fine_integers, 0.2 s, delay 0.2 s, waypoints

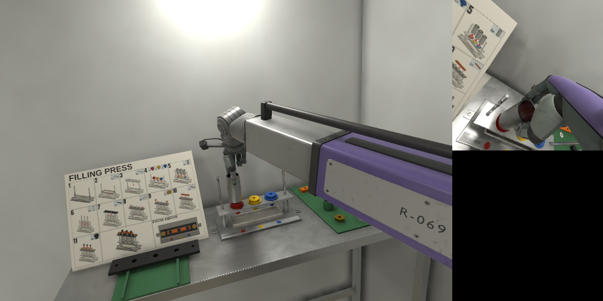R 753 257 1042, 0 0 -100, 100 -9 0, 37, tips 15 19 122, 24 70 123, 6 70 123, -8 28 64, -17 31 56. Base. Camera 8 356 1366, 95 -12 -29, -16 -98 -14
75343,25673,104235,-23166,-21198,-27,3658,1501,1861,12207,2408,7014,12291,645,7024,12286,-767,2842,6394,-1723,3091,5647,0,0,0

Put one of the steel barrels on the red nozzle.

75306,25600,104206,-23137,-21195,72,2234,1686,4265,11499,2218,5765,12040,612,5913,11936,-785,2847,6326,-1671,3096,5742,57,30,0
